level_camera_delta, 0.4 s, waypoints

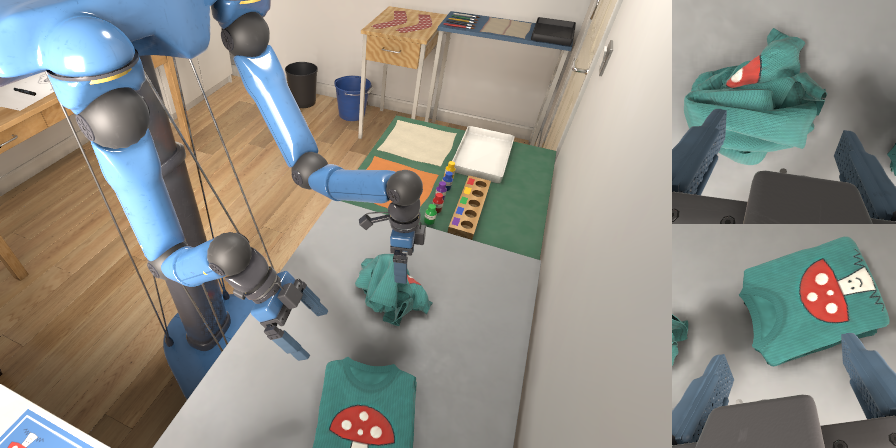R -46 731 479, 61 76 -20, -31 0 -95, 94. L 170 790 712, 11 99 -4, -28 -1 -96, 94. Base. Camera 958, 0 68 73, 100 -1 0

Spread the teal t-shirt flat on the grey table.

R500500500 L503513492499468503483 B500500500
